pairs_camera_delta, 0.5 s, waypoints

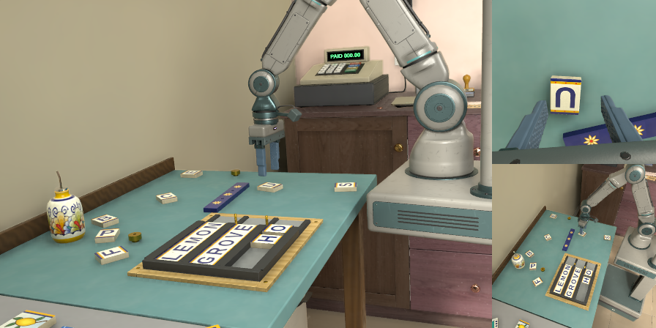R 60 11 1429, 6 97 23, -50 23 -83, 60. Base. Camera 398, -8 -97 -22

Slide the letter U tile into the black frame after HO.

position x=+1 y=+12 z=+18 rotation rx=-0.1 ry=+8.3 rz=+0.6 | base forward=+0 left=+0 turn_left=+0.0
